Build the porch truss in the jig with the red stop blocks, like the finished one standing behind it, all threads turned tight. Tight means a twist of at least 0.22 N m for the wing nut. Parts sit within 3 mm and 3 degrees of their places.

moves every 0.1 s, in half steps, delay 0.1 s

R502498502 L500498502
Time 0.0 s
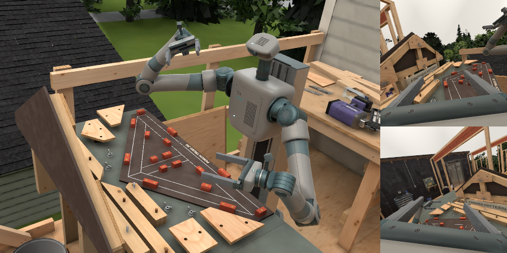C529 R505637651502507400410543501128e458702725 L537693533409508541542499591128e643748542

R503494504 L500494502
R503482504e500488498 L500482502e498484500
R501466504e502472500 L502464502e498466500
R503448504e500456498 L502446502e498450498
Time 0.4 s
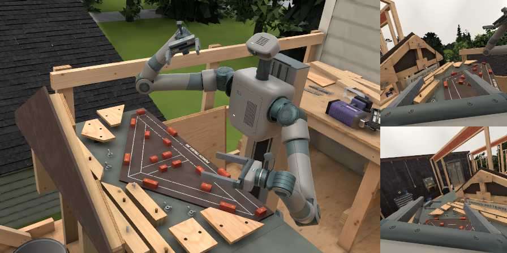C529 R505634651502507400410543501128e458699725 L537690533409508541542499591128e643746542

R503436504e500442498 L503434504e495442495
R502438502e500444498 L501438504e495444495
R500444502e500450498 L500444502e498448498
R500448502e502456498 L500448502e498450500
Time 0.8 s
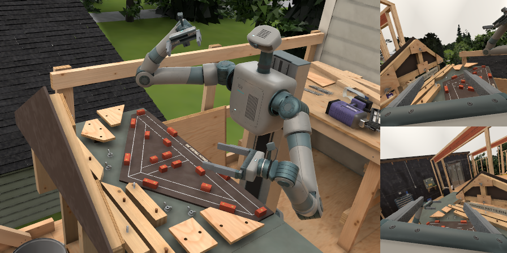C529 R505624651502507400410543501128e458689724 L537680533409509541542499591128e643736541

R500448502e502456498 L502448502e498448500
R502448502e502454498 L502446502e498448500
R503448504e500454500 L502446502e498448500
R503452504e502460500 L500452502e498452502
